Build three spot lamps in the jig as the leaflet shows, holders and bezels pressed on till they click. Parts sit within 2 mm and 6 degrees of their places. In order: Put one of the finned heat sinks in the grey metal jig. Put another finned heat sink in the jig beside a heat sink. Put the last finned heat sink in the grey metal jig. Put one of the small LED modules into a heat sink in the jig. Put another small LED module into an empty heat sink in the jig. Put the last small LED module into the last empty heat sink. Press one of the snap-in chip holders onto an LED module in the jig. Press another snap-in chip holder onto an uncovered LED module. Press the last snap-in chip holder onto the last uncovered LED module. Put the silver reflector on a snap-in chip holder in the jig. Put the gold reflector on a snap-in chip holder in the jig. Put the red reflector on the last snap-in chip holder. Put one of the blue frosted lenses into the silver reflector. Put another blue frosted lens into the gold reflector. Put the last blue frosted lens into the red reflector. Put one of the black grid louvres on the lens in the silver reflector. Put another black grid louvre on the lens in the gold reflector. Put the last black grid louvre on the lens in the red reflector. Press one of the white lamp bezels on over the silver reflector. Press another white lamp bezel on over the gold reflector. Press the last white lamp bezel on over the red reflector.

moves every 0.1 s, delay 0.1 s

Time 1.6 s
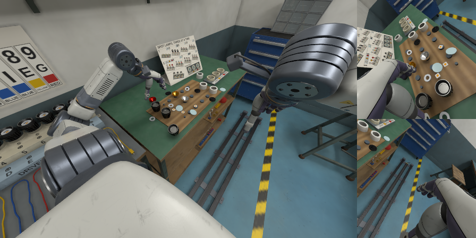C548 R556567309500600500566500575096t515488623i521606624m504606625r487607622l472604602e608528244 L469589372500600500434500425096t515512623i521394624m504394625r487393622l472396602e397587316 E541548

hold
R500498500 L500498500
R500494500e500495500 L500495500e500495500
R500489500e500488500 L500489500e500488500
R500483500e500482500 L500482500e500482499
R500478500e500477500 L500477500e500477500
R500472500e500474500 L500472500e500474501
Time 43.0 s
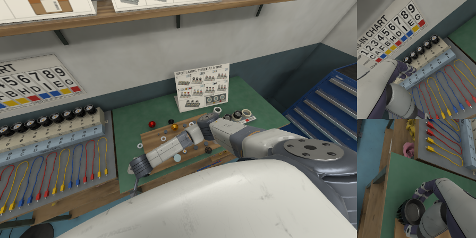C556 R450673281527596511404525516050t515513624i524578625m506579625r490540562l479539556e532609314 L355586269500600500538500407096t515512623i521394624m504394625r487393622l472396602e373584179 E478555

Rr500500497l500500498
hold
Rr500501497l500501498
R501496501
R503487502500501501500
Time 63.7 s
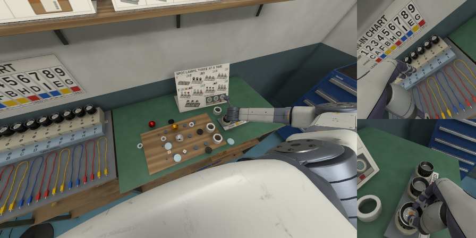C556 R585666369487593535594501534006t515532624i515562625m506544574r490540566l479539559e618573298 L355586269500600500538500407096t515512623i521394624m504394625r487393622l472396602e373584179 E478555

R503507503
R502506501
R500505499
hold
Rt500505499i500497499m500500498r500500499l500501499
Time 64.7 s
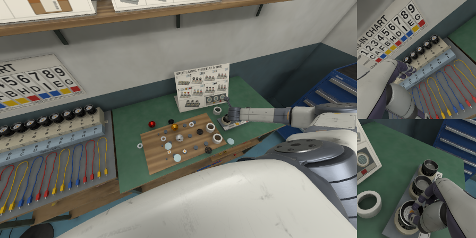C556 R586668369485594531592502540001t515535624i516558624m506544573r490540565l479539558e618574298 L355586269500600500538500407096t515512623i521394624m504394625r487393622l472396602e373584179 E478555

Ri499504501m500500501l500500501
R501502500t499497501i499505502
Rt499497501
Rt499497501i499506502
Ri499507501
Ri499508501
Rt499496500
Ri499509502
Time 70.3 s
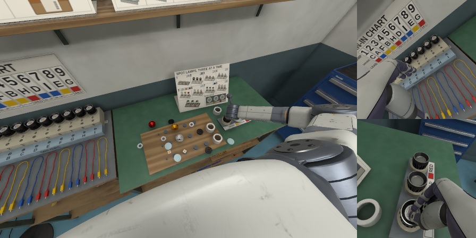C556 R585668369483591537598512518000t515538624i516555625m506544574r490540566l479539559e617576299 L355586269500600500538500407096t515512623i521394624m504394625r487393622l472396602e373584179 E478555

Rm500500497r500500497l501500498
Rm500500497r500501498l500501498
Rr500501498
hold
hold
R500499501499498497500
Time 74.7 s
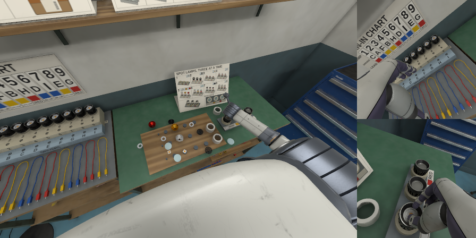C556 R585665369489594533597503524004t515533624i515561625m506544574r490540566l479539559e604611274 L355586269500600500538500407096t515512623i521394624m504394625r487393622l472396602e373584179 E478555

Re467530483
Re464529484
R500499500e463526487
R498493498e474518491
R494486496
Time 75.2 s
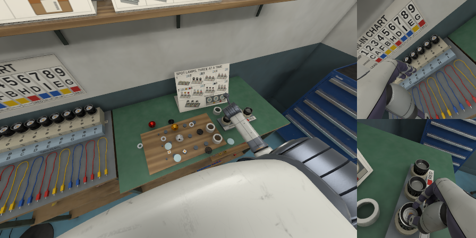C556 R585665369489594533597503524004t515533624i515561625m506544574r490540566l479539559e591622267 L355586269500600500538500407096t515512623i521394624m504394625r487393622l472396602e374584179 E478555

R483485489
R471490482500499500500
R458496474
R451497470500499500500e484509485
R446500467500499500500e482509484
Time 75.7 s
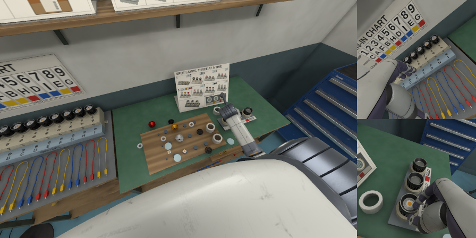C556 R573660362489594533597502525004t515533624i515561625m506544574r490540566l479539559e583627261 L355586269500600500538500407096t515512623i521394624m504394625r487393622l472396602e373584179 E478555

R447500467500498500500e480509484
R446502467e477510484
R447502467499498500500e476509485
R446504467e475508486
R447505467500498500500e475507486
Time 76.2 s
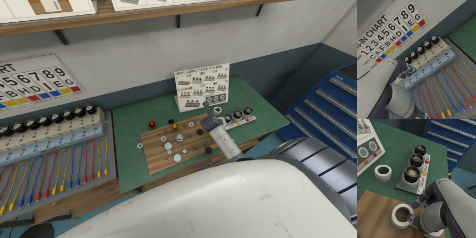C556 R550660347489594533596502527004t515533624i515561625m506544574r490540566l479539559e575631255 L355586269500600500538500407096t515512623i521394624m504394625r487393622l472396602e373584179 E478555

R447507467e479506490
R447508467500498500500e478505490
R447509467e474505490
R447510467499498501500e470504487
R447512467e469503486
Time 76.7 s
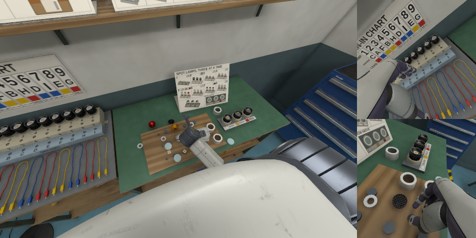C556 R525663331488594533595501530004t515533624i515561625m506544574r490540566l479539559e564634250 L355586269500600500538500407096t515512623i521394624m504394625r487393622l472396602e373584179 E478555

R448512468500498500500e469502487
R449514468500498500500e468501487
R448514468e471501494
R451514469e476501503
R454513472500499500500e482501514
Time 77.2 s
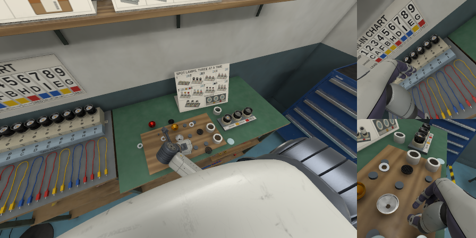C556 R498669314487594532595502532004t515533624i515561625m506544574r490540566l479539559e547635245 L355586269500600500538500407096t515512623i521394624m504394625r487393622l472396602e373584179 E478555

R465512478e488501517
R475509485499499501500e492501517
R487505492e496501511
hold
hold
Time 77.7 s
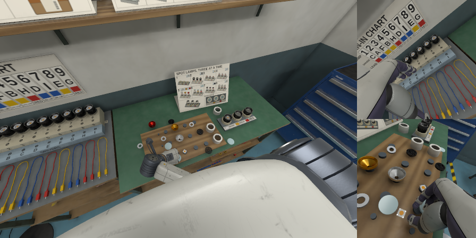C556 R484673306486594532594502533004t515533624i515561625m506544574r490540566l479539559e543635251 L355586269500600500538500407096t515512623i521394624m504394625r487393622l472396602e374584179 E478555

hold
R499505507500499500500
R498510513
R498515516
R498516512e499500513
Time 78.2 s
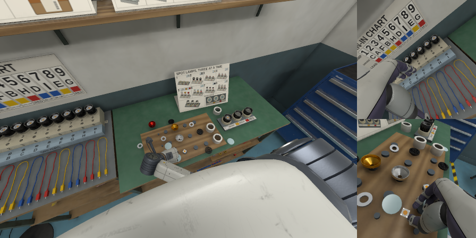C556 R484677309486594532594502534004t515533624i515561625m506544574r490540566l479539559e542635253 L355586269500600500538500407096t515512623i521394624m504394625r487393622l472396602e373584179 E478555

R498514507e501500511
R500509503
R500505500
hold
hold
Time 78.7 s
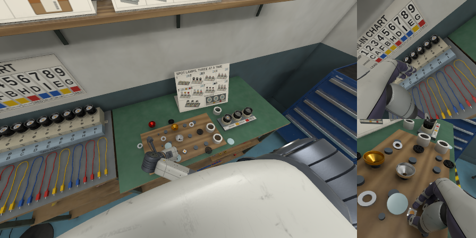C556 R483680311486594532594502534004t515533624i515561625m506544574r490540566l479539559e542635256 L355586269500600500538500407096t515512623i521394624m504394625r487393622l472396602e373584179 E478555

hold
Rt499505500i500496500
hold
Rt500505500i501495500
R500502500t500505500i501495500
Rt500505500i501495500
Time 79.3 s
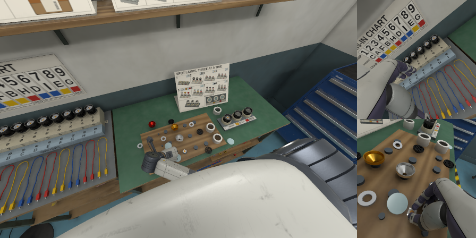C556 R483680311486594532594503534000t516537625i516557625m506544574r490540566l479539559e542635256 L355586269500600500538500407096t515512623i521394624m504394625r487393622l472396602e373584179 E478555

Rt499506500i500495500
Rt500505498i500497499
Rt500509497i501493498m500500497r500501498l500501498
Rt500510497i501492497r500500497l501500497
Rm500500497r500500497l501500497
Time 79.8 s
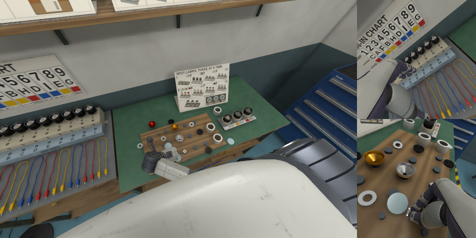C556 R483680311486594532594503534000t516538625i517552626m506544573r490540565l479539558e542635256 L355586269500600500538500407096t515512623i521394624m504394625r487393622l472396602e373584179 E478555

Rm500500497r500500497l501500498
Ri501494498m500500497r500500497l500500498
hold
Rm500500497r500501498l500501498
hold
hold
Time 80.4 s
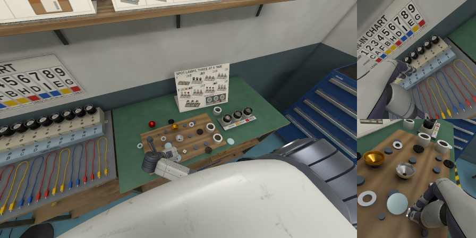C556 R483680311486594532594503534000t515538626i517551625m506544568r491540560l479539554e542635256 L355586269500600500538500407096t515512623i521394624m504394625r487393622l472396602e373584179 E478555

R500500500m500501498r499501498l500501499
R500497500
R500493500
R500489500t501509497i501496498m500500501
R500486500r500500501l500499501
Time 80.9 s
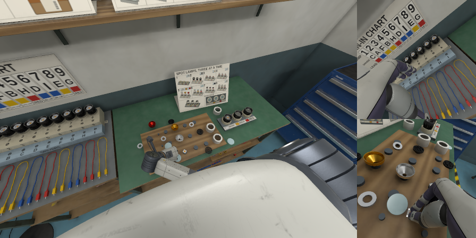C556 R483679311486594531594503534000t515538626i517551625m506545565r490542558l479541553e542635255 L355586268500600500538500407096t515512623i521394624m504394625r487393622l472396602e373584179 E478555

R500486500m500499502r500500502l500499502
R500491500i500497499
hold
hold
hold
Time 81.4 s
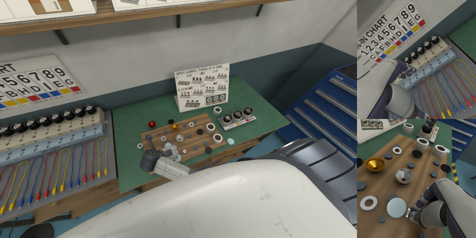C556 R483674311486594531594503534000t515538625i517551625m506544567r490542560l478540554e542635256 L355586269500600500538500407096t515512623i521394624m504394625r487393622l472396602e373584179 E478555

R505493503
R513487507
R526485514e522500508
R537487519e531500510
R547488525e538498511
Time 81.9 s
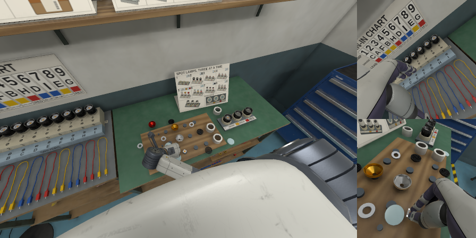C556 R488671314486594531594503534000t515538625i517551625m506544567r490542560l478540554e546635257 L355586269500600500538500407096t515512623i521394624m504394625r487393622l472396602e374584179 E478555

R551488527e540497510
R552488528500501499500e539495507
R551489528e531496496
R551490528e520497483
R552490528501501500500e513498476
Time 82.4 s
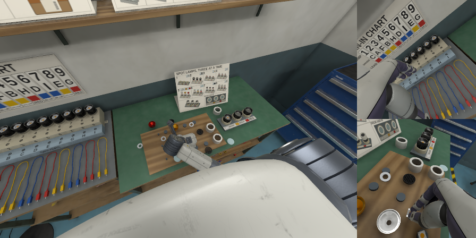C556 R513665327487594531594502534000t515538625i517551625m506544567r490542560l478540554e565634258 L355586268500600500538500407096t515512623i521394624m504394625r487393622l472396602e373584179 E478555

R553491527e517496486
R552492527501501499500e525494498
R552493528501501499500e530492507
R553493528e530490508
R553494528500501500500e530489508
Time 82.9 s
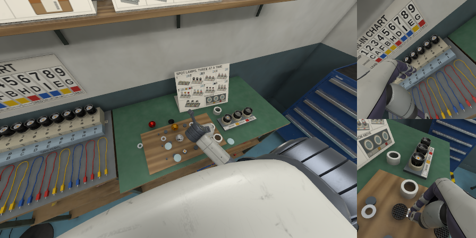C556 R536661340487594532595502532000t515538625i517551625m506544567r490542560l478540554e574631256 L355586269500600500538500407096t515512623i521394624m504394625r487393622l472396602e374584179 E478555

R553494528500501500500e529488509
R552496528e527487509
R552497528e526487508
R553498528501501500500e524486509
R554498529e523487510
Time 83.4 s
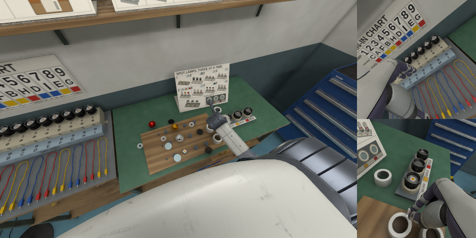C556 R561659353487594532595502531000t515538625i517551626m506544567r490542560l478540554e587626260 L355586269500600500538500407096t515512623i521394624m504394625r487393622l472396602e373584179 E478555

R553499528e521486511
R552500528500501499500i501495498e518487512
R552500528t501510497e517486513
R552500528t501511497i501494498m500500499r500500499l501501499e515487514
R549501526501501500500e513488514
